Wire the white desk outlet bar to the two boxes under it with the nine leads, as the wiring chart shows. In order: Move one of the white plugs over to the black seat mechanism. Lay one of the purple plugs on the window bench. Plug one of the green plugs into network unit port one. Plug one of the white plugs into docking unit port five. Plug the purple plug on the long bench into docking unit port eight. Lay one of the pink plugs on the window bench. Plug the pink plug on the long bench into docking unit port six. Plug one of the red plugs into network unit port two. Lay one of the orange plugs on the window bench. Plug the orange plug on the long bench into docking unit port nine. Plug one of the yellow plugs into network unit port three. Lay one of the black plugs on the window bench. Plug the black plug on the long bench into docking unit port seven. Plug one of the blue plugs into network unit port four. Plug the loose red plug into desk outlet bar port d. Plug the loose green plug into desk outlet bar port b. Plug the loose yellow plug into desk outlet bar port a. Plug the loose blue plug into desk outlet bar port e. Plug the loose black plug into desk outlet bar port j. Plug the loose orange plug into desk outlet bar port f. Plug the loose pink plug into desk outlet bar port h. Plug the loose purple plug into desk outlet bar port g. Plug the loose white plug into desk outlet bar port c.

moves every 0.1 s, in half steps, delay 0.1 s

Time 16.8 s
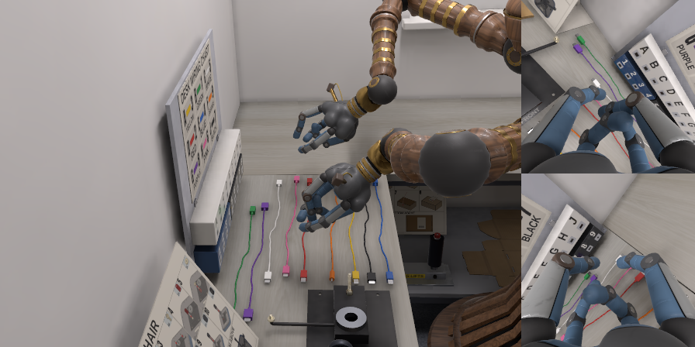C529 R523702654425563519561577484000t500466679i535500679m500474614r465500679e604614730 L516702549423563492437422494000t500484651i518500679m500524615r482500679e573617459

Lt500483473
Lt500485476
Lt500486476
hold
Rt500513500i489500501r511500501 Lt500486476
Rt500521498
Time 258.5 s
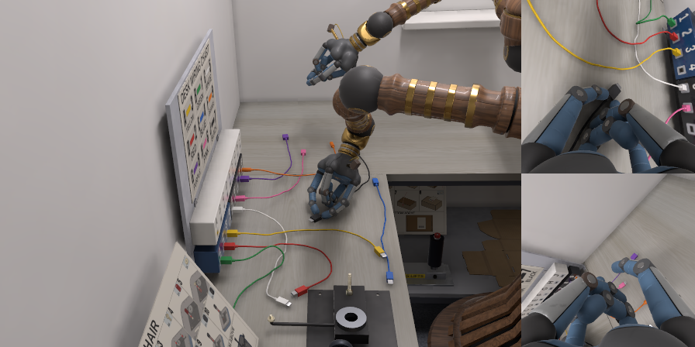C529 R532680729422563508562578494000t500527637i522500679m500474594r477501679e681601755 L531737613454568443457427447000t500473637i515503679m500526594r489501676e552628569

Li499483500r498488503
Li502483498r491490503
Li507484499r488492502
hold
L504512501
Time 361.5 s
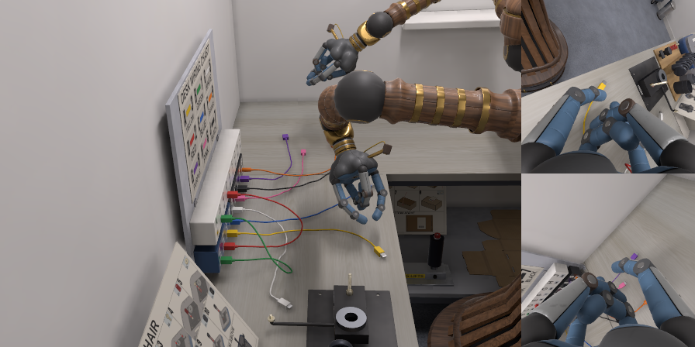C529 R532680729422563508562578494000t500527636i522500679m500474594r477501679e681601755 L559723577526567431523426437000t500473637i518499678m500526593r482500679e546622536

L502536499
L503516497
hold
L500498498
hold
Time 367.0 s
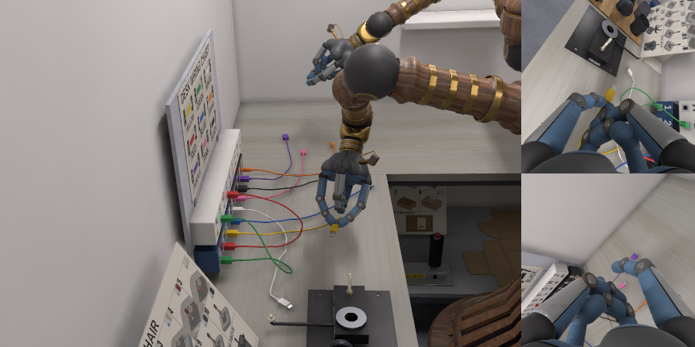C529 R532680729422563508562578494000t500527636i522500679m500474594r477501679e681601755 L534710562470567432473426439000t500473637i509491676m500526594r489491676e551600525

L469478484500530502500e507486463
L471478485500528500500e504502450
L469480482500528500500e508496450
L469478482500530502500e510494449
L469476484500530502500e508504440
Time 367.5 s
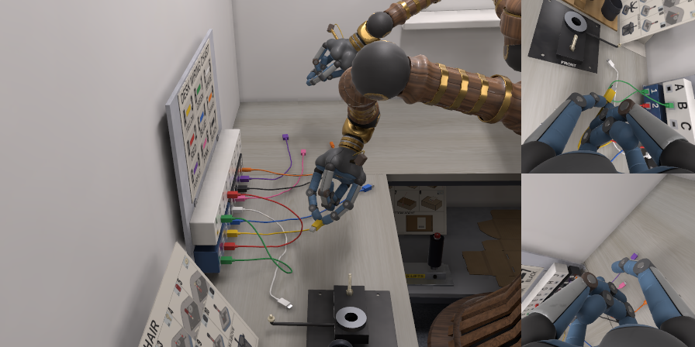C529 R532680729422563508562578494000t500527637i522500679m500474593r477501679e681601755 L524705558453567443457426449000t500473637i509491676m500526594r489491676e554597512

L469480482500530500500e510512433
L465480481501532502500e514514425
L462478480501534502500e520514418
L460478478500536502500e525524407
L458480477500538502500e530532400
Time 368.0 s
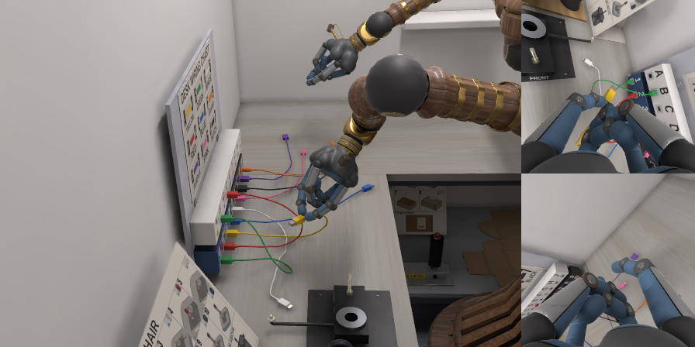C529 R532680729422563508562578494000t500527637i522500679m500474593r477501679e681601755 L514699555438567459444426464000t500473637i509491676m500526594r489491676e559600490

L458484477501536502500e536516412
L460486478501534502500e538514419
L465490481500534502500e538524421
L465492481501532502500e539516431
L465492481502530500500e541500442
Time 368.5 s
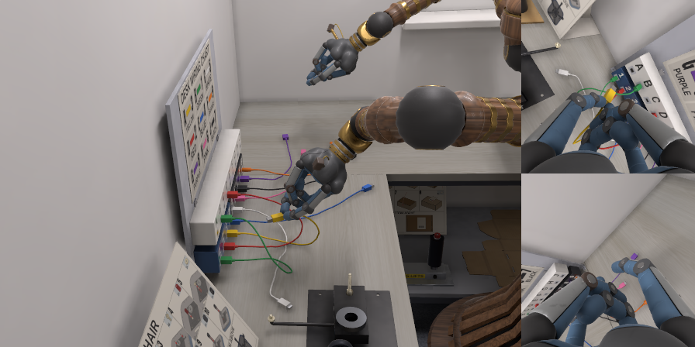C529 R532680729422563508562578494000t500527637i522500679m500474593r477501679e681601755 L502695550427566481436425484000t500474637i509491676m500526594r489491676e569605468

L465492481502530500500e541494450
L465494483502528500500
L465496483502528500500
L464504485502524500500
L465512490501518502500
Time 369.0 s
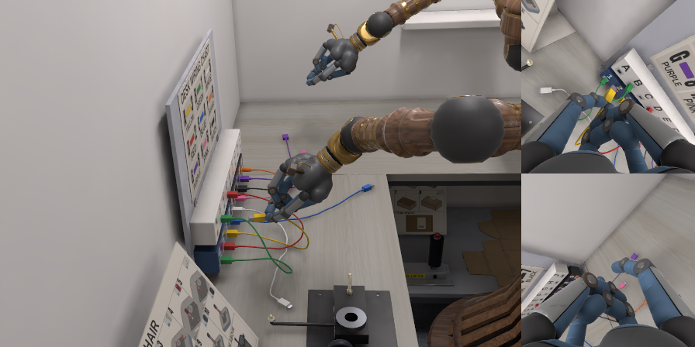C529 R532680729422563508562578494000t500527637i522500679m500474593r477501679e681601755 L492693547425566501434425501000t500473637i509491676m500526594r489491676e578603457

L468522494502510500500
L472528497
L473528502
L475528500
L478526499
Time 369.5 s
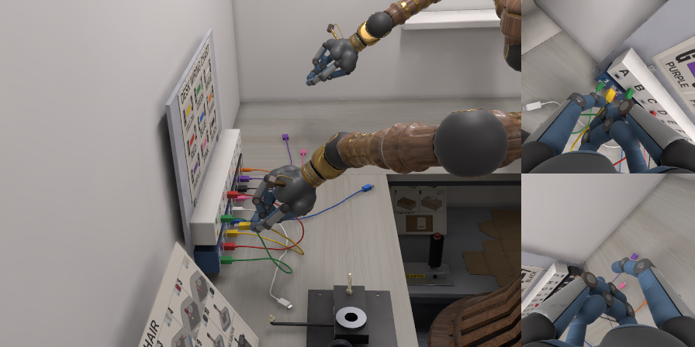C529 R532680729422563508562578494000t500527636i522500679m500474593r477501679e681601755 L483700547425566506434425505000t500473637i509491676m500526594r489491676e576609457

L483522502
L489514502
L494508499
hold
L500500498
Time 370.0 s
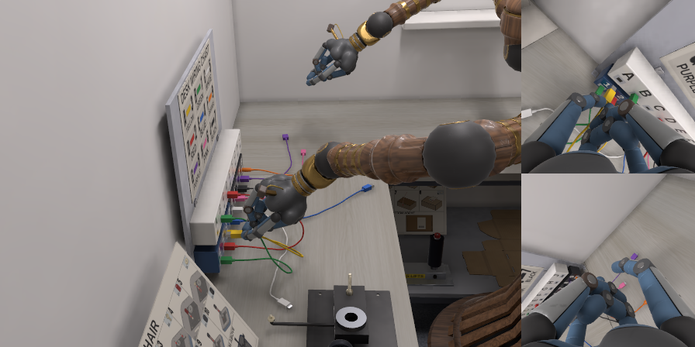C529 R532680729422563508562578494000t500527637i522500679m500474593r477501679e681601755 L479705547425566506434425505000t500474637i509491676m500526594r489491676e574613458

hold
hold
hold
hold
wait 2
L496492499501504504500
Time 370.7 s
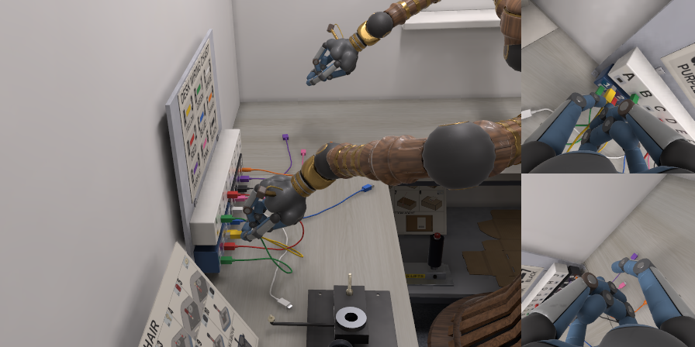C529 R532680729422563508562578494000t500527637i522500679m500474593r477501679e681601755 L479705547425566506434425505000t500474637i509491676m500526594r489491676e574613458

L490488500501504506500
L495492497501502504500
L499496498
hold
hold
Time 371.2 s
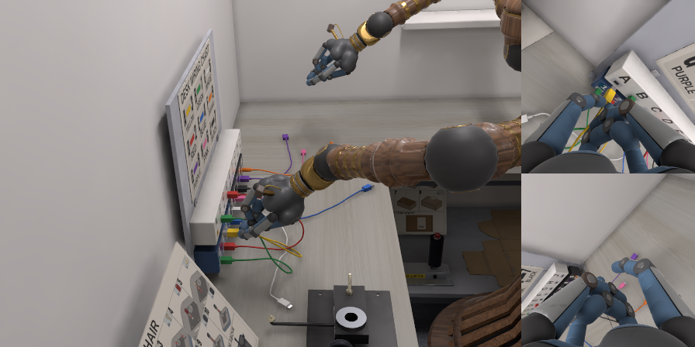C529 R532680729422563508562578494000t500527637i522500679m500474593r477501679e681601755 L477703547423564508437423506000t500473637i509491676m500526594r489491676e574614457

hold
hold
hold
L494498501
L485500501500500502500
L483498502
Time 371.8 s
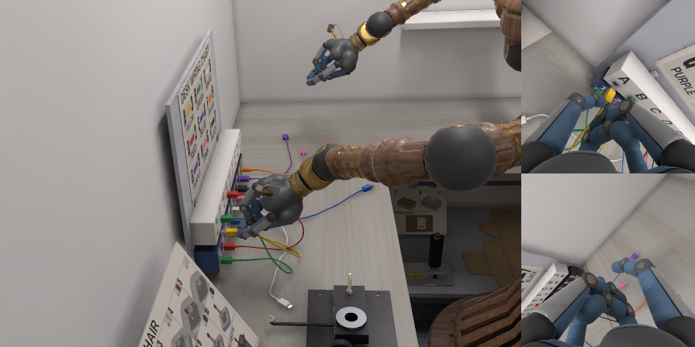C529 R532680729422563508562578494000t500527637i522500679m500474593r477501679e681601755 L475704547423563508437422506000t500473637i509491676m500526594r489491676e574614458

L485496501
L490496500
L494496501
L496496499
hold
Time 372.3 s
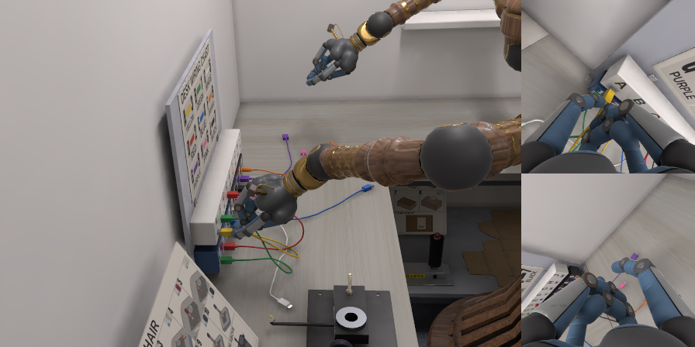C529 R532680729422563508562578494000t500527636i522500679m500474594r477501679e681601755 L473703548423563508437422506000t500473637i510489676m500526594r489489676e573614459

hold
hold
hold
hold
L498498500
L494496501
